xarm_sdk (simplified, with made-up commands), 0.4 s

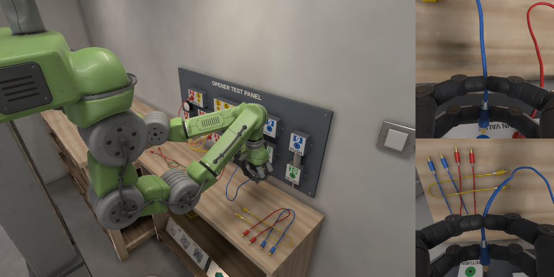R 513 -227 217, 12 0 -99, 4 100 0, 0, tips 19 -7 130, 18 6 130, -18 10 129, -18 -12 130. L 611 -88 167, 22 13 -97, -4 99 12, 0, tips 19 7 129, 18 -4 130, -18 -11 129, -18 12 129. Base. Camera -50 -666 805, 54 67 -51, 76 -65 -6
right.set_servo_cartesian([512.9, -227.4, 217.0, 179.9, 6.8, 177.9])
right.set_gripper_position(0)
right.move_thumb(18.8, -7.4, 129.9)
right.move_index(18.4, 5.6, 130.1)
right.move_middle(-18.4, 10.4, 128.8)
right.move_ring(-18.4, -12.1, 129.5)
left.set_servo_cartesian([610.7, -87.6, 167.3, 172.9, 13.0, -179.4])
left.set_gripper_position(0)
left.move_thumb(18.7, 7.0, 129.4)
left.move_index(18.4, -3.5, 129.9)
left.move_middle(-18.4, -11.2, 129.4)
left.move_ring(-18.4, 11.6, 129.3)
base.move(0.0, 0.0, 0.0)

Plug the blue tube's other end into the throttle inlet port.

right.set_servo_cartesian([513.2, -227.6, 216.9, 179.9, 6.7, 178.0])
right.move_thumb(18.7, 1.6, 123.6)
right.move_index(18.4, -10.2, 119.9)
right.move_middle(-18.4, -2.9, 121.2)
right.move_ring(-18.4, 2.2, 121.4)
left.set_servo_cartesian([627.4, -86.8, 167.3, 172.9, 12.9, -178.9])
left.move_thumb(18.6, -1.3, 124.2)
left.move_index(18.4, 10.6, 119.7)
left.move_middle(-18.4, 3.2, 121.4)
left.move_ring(-18.4, -2.5, 121.5)
